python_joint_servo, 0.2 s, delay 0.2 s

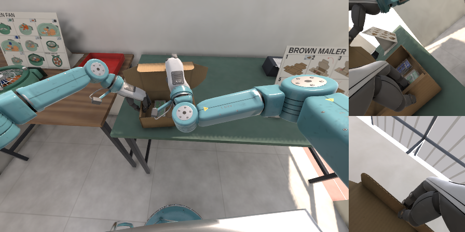R joints 85 22 -102 111 -32 -92 101, 596 -31 236, 91 5 -41, 41 2 91, 0, tips 15 38 124, 22 51 126, 4 52 123. L joints 82 32 -81 73 111 -60 -62, 553 100 63, 0 -7 -100, 1 100 -7, 4, tips 15 -37 124, 21 -55 125, 5 -56 125. Torso joints 249. Base. Camera 165 -7 512, 60 -6 -80, -9 -100 0
right.servo_j([1.492, 0.388, -1.787, 1.942, -0.559, -1.610, 1.769])
right.gripper.move(0.000)
right.move_thumb(0.015, 0.038, 0.124)
right.move_index(0.022, 0.051, 0.126)
right.move_middle(0.004, 0.052, 0.123)
left.servo_j([1.431, 0.558, -1.420, 1.273, 1.939, -1.054, -1.074])
left.gripper.move(0.004)
left.move_thumb(0.015, -0.037, 0.124)
left.move_index(0.021, -0.055, 0.125)
left.move_middle(0.005, -0.056, 0.125)
torso.move(0.249)
base.move(0.000, 0.000, 0.000)

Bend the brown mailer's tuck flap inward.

right.servo_j([1.459, 0.375, -1.827, 1.887, -0.632, -1.609, 1.811])
right.move_thumb(0.018, 0.066, 0.111)
right.move_index(0.018, 0.028, 0.115)
right.move_middle(0.005, 0.044, 0.120)
left.servo_j([1.432, 0.555, -1.419, 1.266, 1.941, -1.058, -1.077])
left.gripper.move(0.000)
left.move_thumb(0.019, -0.065, 0.110)
left.move_index(0.020, -0.034, 0.116)
left.move_middle(0.005, -0.046, 0.120)
